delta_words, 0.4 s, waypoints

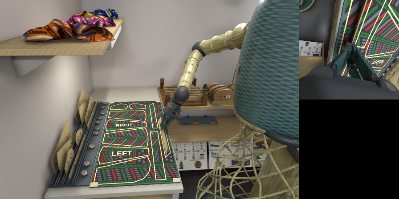R 92 666 908, -40 91 -3, -91 -40 -7, 2. Base. Camera 1490, 1 47 88, 100 -1 0

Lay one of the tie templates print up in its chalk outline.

R left 2 down 5 near 3 open 15 B500500500
